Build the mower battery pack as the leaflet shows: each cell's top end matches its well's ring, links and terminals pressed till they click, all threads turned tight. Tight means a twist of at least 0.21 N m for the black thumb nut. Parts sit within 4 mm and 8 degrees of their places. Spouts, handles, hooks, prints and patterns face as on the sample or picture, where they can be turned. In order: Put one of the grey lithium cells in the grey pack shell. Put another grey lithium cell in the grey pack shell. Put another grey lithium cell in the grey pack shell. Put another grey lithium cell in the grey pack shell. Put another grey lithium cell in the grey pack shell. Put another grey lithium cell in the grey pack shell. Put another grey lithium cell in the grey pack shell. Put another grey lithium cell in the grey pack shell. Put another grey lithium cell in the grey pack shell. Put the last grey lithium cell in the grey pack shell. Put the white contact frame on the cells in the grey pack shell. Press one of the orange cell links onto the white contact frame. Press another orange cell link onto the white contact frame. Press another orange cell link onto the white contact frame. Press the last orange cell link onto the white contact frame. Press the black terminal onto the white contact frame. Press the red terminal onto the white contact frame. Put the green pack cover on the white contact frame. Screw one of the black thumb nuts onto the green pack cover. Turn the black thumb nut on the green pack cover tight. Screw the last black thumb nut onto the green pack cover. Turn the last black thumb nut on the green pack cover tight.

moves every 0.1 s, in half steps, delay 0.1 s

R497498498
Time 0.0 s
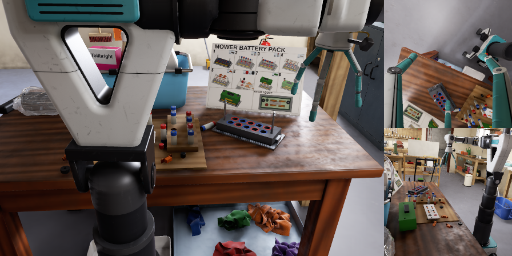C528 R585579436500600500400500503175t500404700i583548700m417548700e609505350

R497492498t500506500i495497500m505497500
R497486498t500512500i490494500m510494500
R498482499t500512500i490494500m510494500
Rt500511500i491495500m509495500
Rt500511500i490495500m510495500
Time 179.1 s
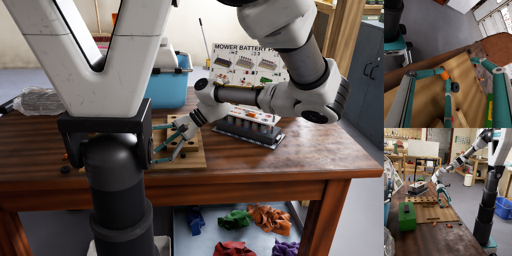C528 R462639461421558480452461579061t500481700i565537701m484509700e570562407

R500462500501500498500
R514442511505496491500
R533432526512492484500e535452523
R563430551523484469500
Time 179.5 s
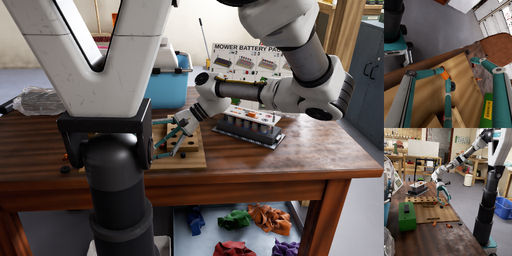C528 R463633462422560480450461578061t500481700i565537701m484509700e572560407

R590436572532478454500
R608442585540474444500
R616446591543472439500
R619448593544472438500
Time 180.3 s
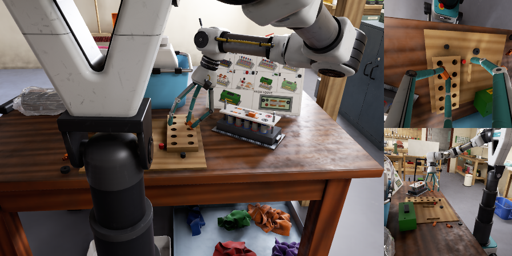C528 R500618489473596499413477544061t500481700i565537701m484509700e580541421

R619454589544472438500
R618456588544472438500
R616458587544472438500
R617464585544472438500e513476501
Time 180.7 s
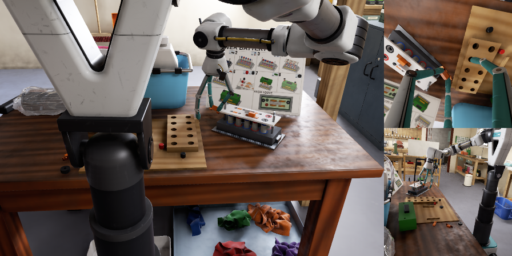C528 R522611506505598521404500527061t500481700i565537701m484509700e581535424

R611476579543472439500
R591508565534478450500
R566544546525484466500
R536562526
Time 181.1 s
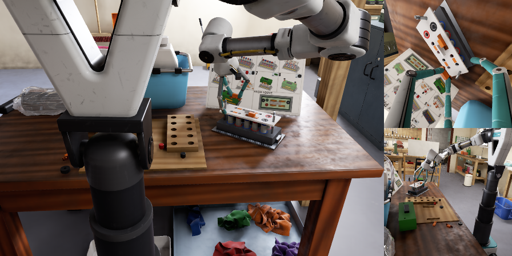C528 R541609520530585543405525515061t500481700i565537701m484509700e582532424

R516560512
R503538502
R499520497
hold
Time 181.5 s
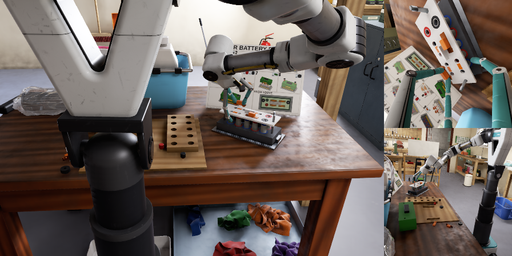C528 R545617522533582547406530514061t500481700i565537701m484509700e581536423

hold
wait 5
R497496498501500498500
hold
R497496498
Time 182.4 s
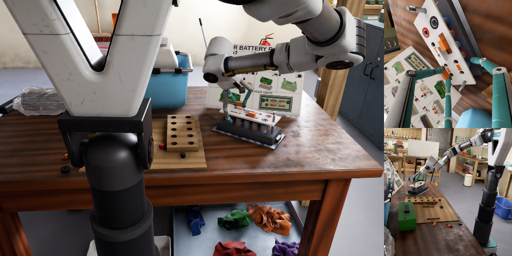C528 R545618522533582547406530514061t500481700i565537701m484509700e581537423

R498496499
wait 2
Rt500502500i507504500m501499499
Rt500504499m501499498
Rt500505498i507504499
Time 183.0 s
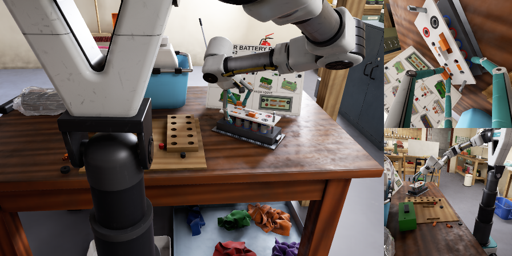C528 R545618522533581548406530514065t500481700i569539701m484510700e581537423

Rt500506498i507504499m503496498
Ri506504499m504493498
Ri505503500m506490498
hold
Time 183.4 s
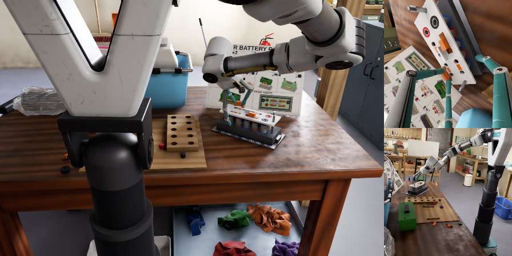C528 R545618522533581548406530514071t500483699i577544700m483511699e581537423

hold
hold
R501502494505496499500
R503506490511494497500
R504506489511494497500
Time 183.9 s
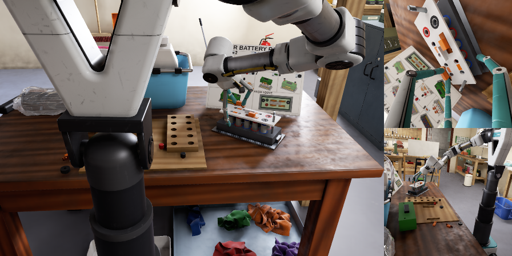C528 R545618523533581548406530514073t500482699i579545701m483510700e581537423

hold
R500500496504498498500
hold
hold
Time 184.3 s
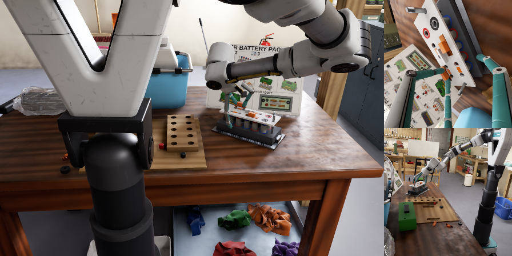C528 R546619522533578553406531513073t500482699i579545701m483510700e582538420

hold
hold
R498500499
R497502498
R497506498
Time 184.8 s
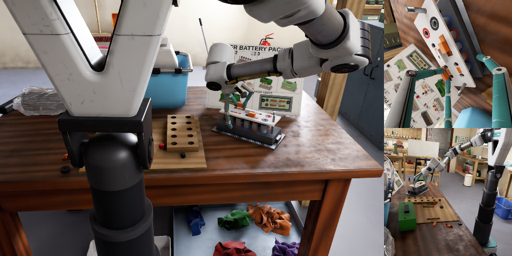C528 R546619522533578553406531513073t500482699i579545701m483510700e582538420

R497508498
R498508499
R499508497
hold
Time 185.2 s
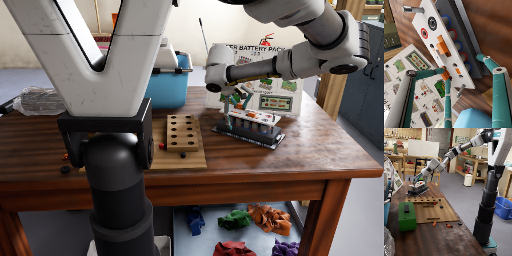C528 R546621522533578553406531513073t500482699i579545701m483510700e582538420

hold
hold
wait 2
R498508499
R498516499
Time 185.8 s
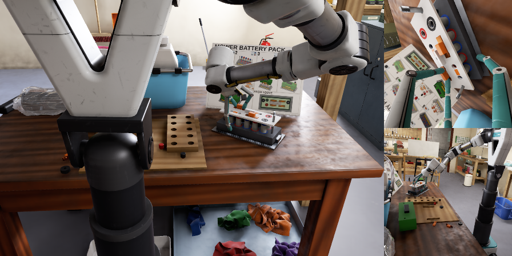C528 R546621522533578553406531513073t500482699i579545701m482510700e582539420

R498522499
R499528497t500501500i503502499m505500500
Rt500502501m507501500
Rt500504501m510502500
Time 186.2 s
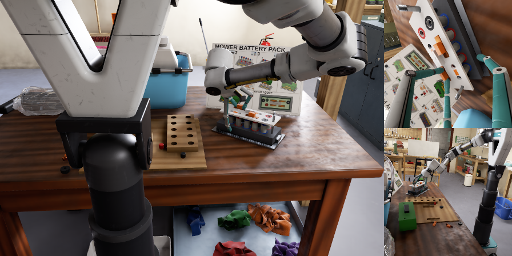C528 R545622522534577554406532513075t500481699i580546700m482508700e581540420

R501518498t500506501m512503499
R501512498t500507500m514504498
R501504498t500508499m517504497
R501500498
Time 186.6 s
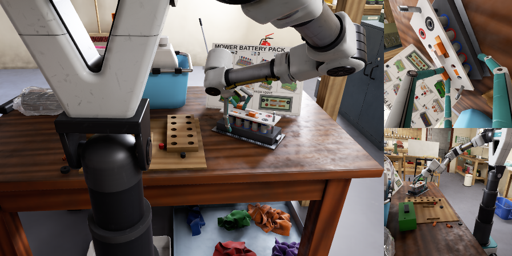C528 R546622522534577554406532514075t500482700i581547700m483510701e581540420

R499498497t500499499m503498499
Rt500498498m503495497
Rt500497498m504493497
Rt500499498m507493496
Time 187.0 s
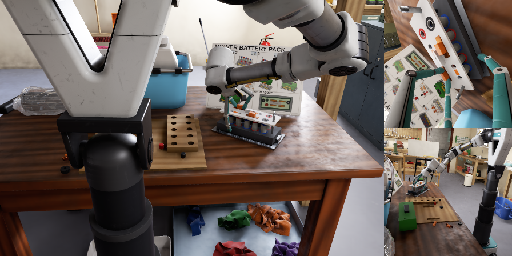C528 R546622522533578553406531513076t500481699i581547700m482510700e581539420

Rt500501499m509493497
Rt500504500m511494497
Rt500490500m493503499
Rt500492499m493503498
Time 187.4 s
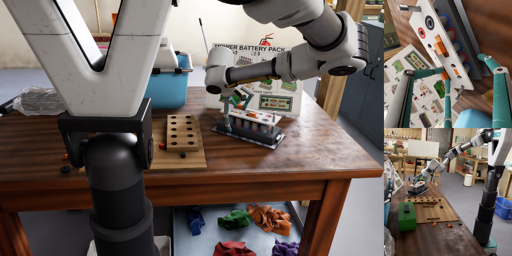C528 R546622522533578553406531513076t500480699i581547700m483509699e581539420

Rt500492499m493502498
Rt500498500m493504500
Rt500500501m497503502
Rt500500502m499503502
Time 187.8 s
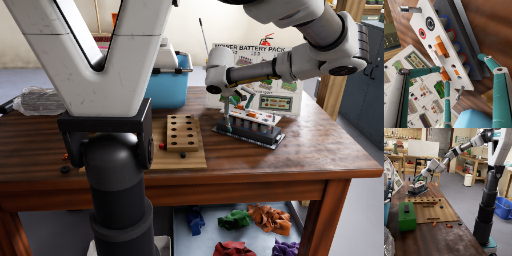C528 R546622522533578553406531513089t500471698i581547700m474513697e581539420

hold
Rm501500501
hold
Rm501500500
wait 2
R493486491
R489474484
R485458477
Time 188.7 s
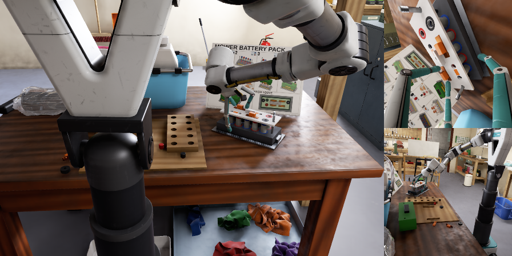C528 R546621521533578553406531513088t500471700i581547700m475514699e581539420

R484450476e516478496
R488448481
R491454488
R496466495
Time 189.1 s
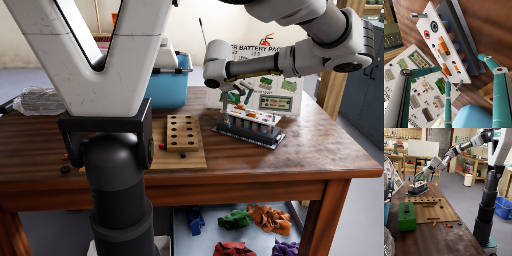C528 R544615518533578553406531513088t500471700i581547700m475514699e584536419

hold
hold
hold
hold
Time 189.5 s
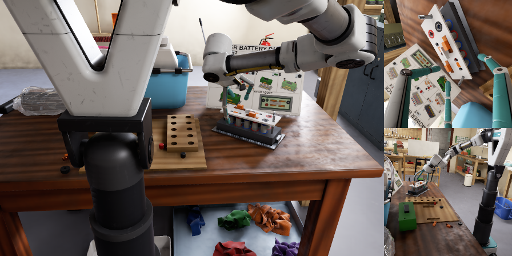C528 R543611518533578553406531513088t500471700i581547700m475514699e584535419

R487488495t500503500i495497500m502498500
R473482491498498499500i491495500
R441486482493488500500i490494500m502499500
R411498471487476499500i491495500
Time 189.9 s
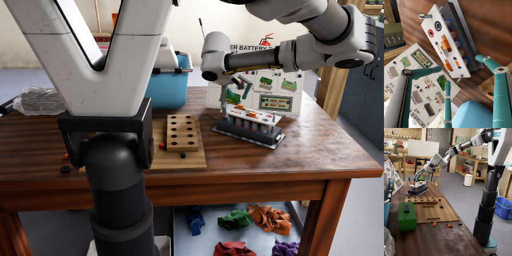C528 R541610517533578553406531512079t500474700i574543700m477513699e584535420

R382510460482468499500i490495500
R361518455479464497500i490495500e458514540
R354520453479462497500i491494500e448516546
R349522453479462497500i491494500e441516549
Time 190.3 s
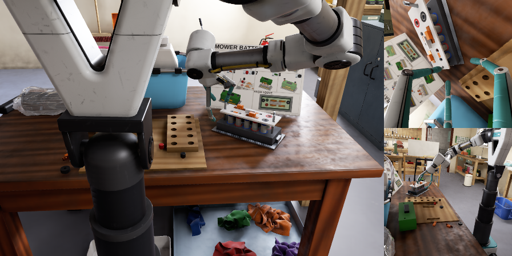C528 R522612511525583550406532493069t500474700i561536700m477513699e580537424

R349522453478462498500i490494500
R347522452478462498500i490495500
R347522452478462498500i490494500
R347524452478462498500i490494500
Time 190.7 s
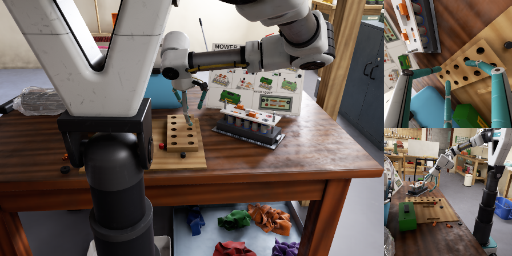C528 R498616504516588544410531469060t500474700i549529700m477513699e569540432

R349522453478462498500i490494500
R349522453478460498500i490494500
R349522453478460498500i490494500
R348524455480462498500i489494500e394506542
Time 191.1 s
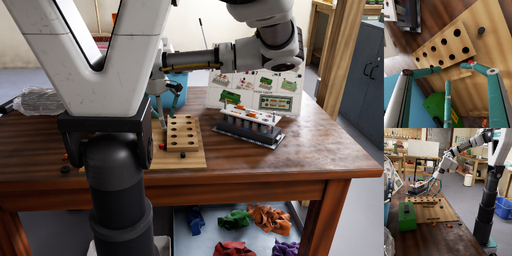C528 R473620496509593535420527447050t500474700i537521700m477513699e554543440

R348524455480462498500i489494500
R346522454479462499500t500503499i497499499m503498499
R346524454478462498500t500511497i490494497m514492496
R346522454478462498500t500499500i496498500m500500501
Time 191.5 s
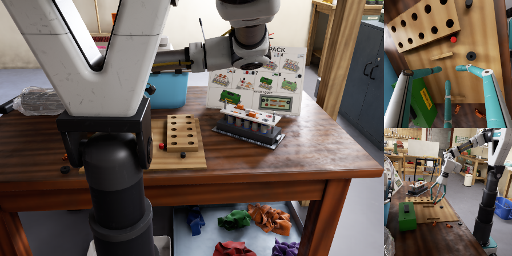C528 R448625488503597525433521429040t500476699i526516699m479512699e536545446

R346522454478462498500t500503500i492495499m504498500
R346522454478462498500t500494501i501500501m492505502
R346524454479462499500t500497501
R348524455479462499500m495503501
